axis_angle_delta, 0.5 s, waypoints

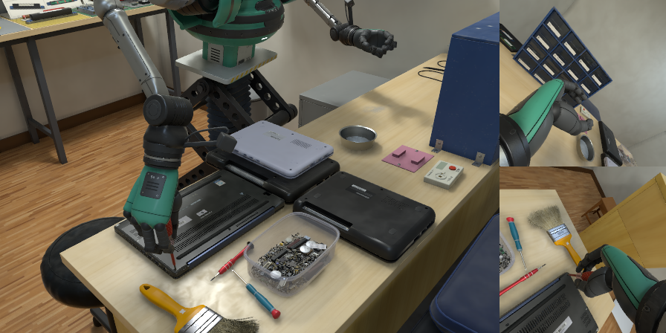R 319 -674 86, -13 18 -97, 26 -94 -21, 10, tips 15 32 124, 24 58 125, 6 56 125, -10 44 56, -22 42 50. L 363 212 207, 37 -93 -2, -93 -36 -3, 42, tips 15 -18 124, 23 -75 126, 6 -75 125, -10 -40 66, -21 -39 60. Base. Camera 765 -1092 584, -47 72 -51, 84 54 -2

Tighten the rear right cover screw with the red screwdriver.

right position: -0.1 0.2 -0.3; rotation: 0.01 0.02 -1.00 26.6; gripper: 0.1; thumb: 0.1 1.7 -0.6; index: -0.2 -0.9 -0.3; middle: 0.0 -0.5 -0.3; ring: 0.0 0.0 0.0; little: 0.0 0.0 0.0
left position: 0.0 0.0 0.0; gripper: 4.2; thumb: 0.0 0.0 0.0; index: 0.0 0.0 0.0; middle: 0.0 0.0 0.0; ring: 0.0 0.0 0.0; little: 0.0 0.0 0.0
base: 0.0 0.0 0.0
